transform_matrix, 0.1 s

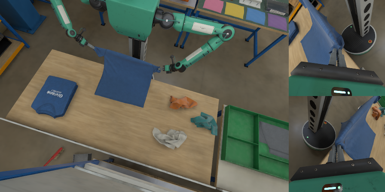R 185 -342 993, -11 72 -69, 58 61 54, 4. L 210 303 998, -11 -72 -69, -57 61 -55, 4. Base. Camera 963 287 2123, -38 -4 -93, -28 96 8
right matrix: -0.808 0.578 -0.115 0.185 0.336 0.612 0.716 -0.342 0.484 0.540 -0.689 0.993; gripper: 0.004
left matrix: -0.813 -0.571 -0.109 0.210 -0.333 0.611 -0.719 0.303 0.477 -0.548 -0.687 0.998; gripper: 0.004
base: 0.000 0.000 0.000

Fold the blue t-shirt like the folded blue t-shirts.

right matrix: -0.813 0.571 -0.114 0.182 0.340 0.624 0.704 -0.342 0.473 0.533 -0.701 0.955; gripper: 0.005
left matrix: -0.817 -0.567 -0.110 0.210 -0.338 0.624 -0.704 0.303 0.468 -0.538 -0.701 0.959; gripper: 0.000
